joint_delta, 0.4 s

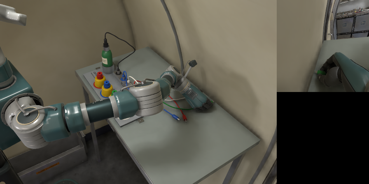R joints 96 27 -124 62 -128 79 -7, 751 -326 13, 69 -22 -69, -31 -95 0, 1, tips 16 35 124, 16 59 126, 6 44 73, -10 41 65, -21 40 58. Torso joints 629. Base. Camera -13 -707 794, 49 56 -67, 75 -66 0

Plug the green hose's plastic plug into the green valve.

R536523504555505530499499t501515495i503484495m500500496r500500496l500500497 B500500500
